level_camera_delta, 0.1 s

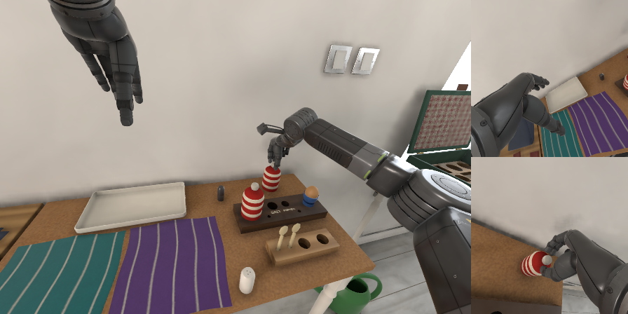R 169 367 593, 0 100 0, -8 0 100, 32, tips 15 23 125, 24 70 126, 6 70 126, -10 40 66, -22 40 59. L -166 96 310, 0 100 0, 32 0 -95, 96, tips 15 12 123, 21 -106 124, 4 -106 125, -13 -107 122, -28 -104 102. Base. Head -19 19. Camera 480, 3 51 86, 100 -7 0

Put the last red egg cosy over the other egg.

R500500500500500500490t500505500i500494500m500494500r500500499l500500500 L500500500 B500500500
